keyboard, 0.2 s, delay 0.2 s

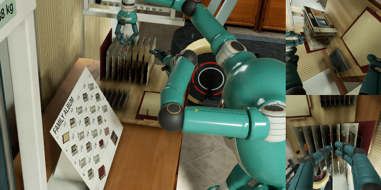R -30 895 1893, -1 100 -1, -98 -1 17, 7, tips 0 -13 146, 12 12 146, -12 12 146. L 113 925 1662, -38 64 67, 32 77 -55, 126, tips 0 92 134, 12 -93 135, -12 -93 135. Base. Camera 1104, 3 53 85, 100 -5 0

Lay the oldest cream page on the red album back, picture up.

L> thumb 0 -15 8 index 0 9 5 middle 0 9 5
